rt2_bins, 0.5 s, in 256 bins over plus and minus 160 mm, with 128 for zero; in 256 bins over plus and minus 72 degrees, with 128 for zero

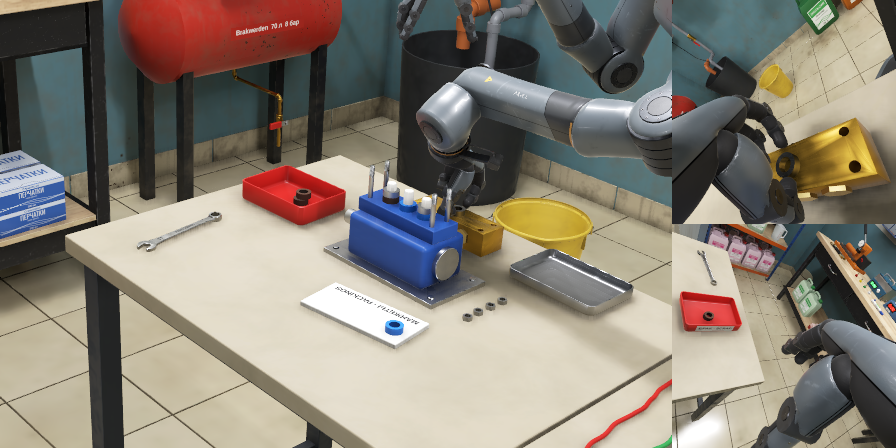R 480 -174 263, 0 0 -100, 100 0 0, 96, tips 17 -13 122, 29 106 123, 6 107 125, -18 107 121. L 446 89 43, 12 -6 -99, 45 90 0, 19, tips 17 -22 108, 26 -71 109, 6 -44 75, -13 -40 67. Base. Camera 634 1745 787, 0 -90 -43, -100 -3 5

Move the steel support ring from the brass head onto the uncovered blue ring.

0 128 128 128 128 128 128 0 128 128 128 128 128 128 128 128 128 128 128 128 128 128 127 128 128 128 204 128 128 128 128 128 128 128 128 128 128 128 128 128 128 128
